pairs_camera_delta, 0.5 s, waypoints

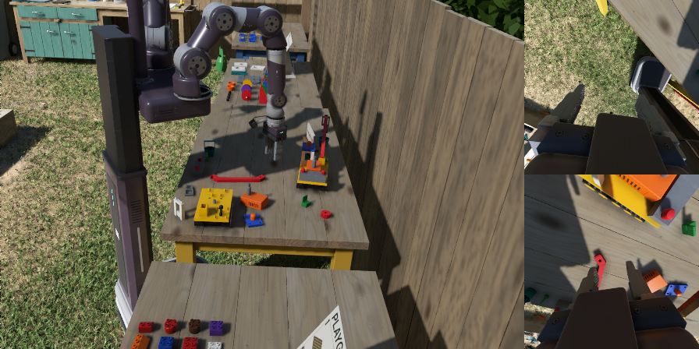R 42 -79 1785, -5 88 47, 51 42 -75, 52. L -452 -484 2211, -4 89 46, 49 42 -76, 94. Base. Camera 1677, 4 -89 -46

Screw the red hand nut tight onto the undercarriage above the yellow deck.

R: position x=+76 y=+55 z=-84 rotation rx=+1.3 ry=-31.4 rz=-16.6 | L: position x=+0 y=+0 z=+0 rotation rx=-0.1 ry=+0.0 rz=+0.1 | base forward=+0 left=+0 turn_left=+0.0
